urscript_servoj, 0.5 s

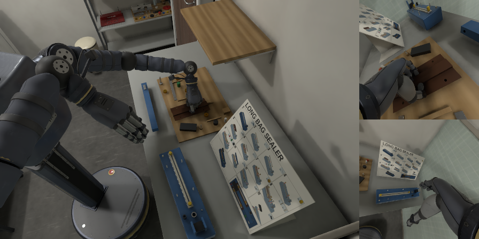R joints 116 15 -82 111 81 -98 94, 440 30 439, 0 0 -100, 100 0 0, 96, tips 15 -12 123, 21 106 124, 4 106 125, -13 107 122, -28 104 102. L joints 25 52 -21 56 95 -76 -76, 487 462 13, -13 -8 -99, -56 83 0, 14, tips 18 -26 107, 17 -66 108, 7 -44 63, -10 -42 57, -22 -41 51. Torso joints 808. Camera 728 -245 931, -24 55 -80, 95 30 -8
servoj([2.0185, 0.2704, -1.4352, 1.9300, 1.4199, -1.7127, 1.6363]) # right
rq_move(0) # right
set_thumb([0.015, -0.012, 0.123]) # right
set_index([0.021, 0.106, 0.124]) # right
set_middle([0.004, 0.106, 0.125]) # right
set_ring([-0.013, 0.107, 0.122]) # right
set_little([-0.028, 0.104, 0.102]) # right
servoj([0.4418, 0.8989, -0.3681, 0.9756, 1.6527, -1.3311, -1.3330]) # left
rq_move(219) # left
set_thumb([0.018, -0.026, 0.107]) # left
set_index([0.017, -0.066, 0.108]) # left
set_middle([0.007, -0.044, 0.063]) # left
set_ring([-0.010, -0.042, 0.057]) # left
set_little([-0.022, -0.041, 0.051]) # left
set_torso([0.808])

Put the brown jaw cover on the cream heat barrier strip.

servoj([2.0185, 0.2713, -1.4350, 1.9316, 1.4198, -1.7128, 1.6370]) # right
servoj([0.4296, 0.9365, -0.3508, 1.0545, 1.6627, -1.3491, -1.2707]) # left
rq_move(255) # left
set_thumb([0.018, -0.033, 0.104]) # left
set_index([0.018, -0.058, 0.105]) # left
set_middle([0.007, -0.045, 0.063]) # left
set_ring([-0.010, -0.044, 0.055]) # left
set_little([-0.021, -0.042, 0.051]) # left
